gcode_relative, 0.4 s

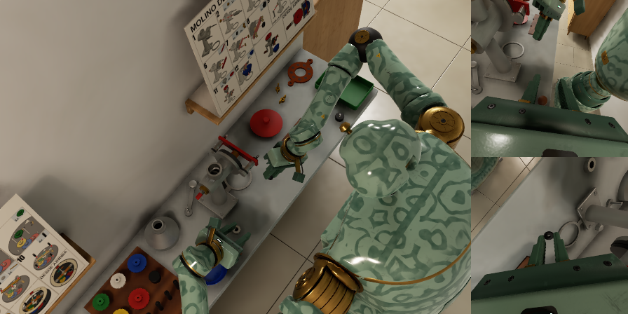R 428 -35 858, 31 34 -89, 42 79 45, 17. L 370 182 934, -1 -79 -61, -100 2 0, 37. Base. Camera -13 539 2315, 34 -34 -88, -79 -61 -7

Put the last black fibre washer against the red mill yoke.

T1 G91 G1 X34.5 Y-9.9 Z21.3 A14.9 B3.9 C-3.5 S0.0
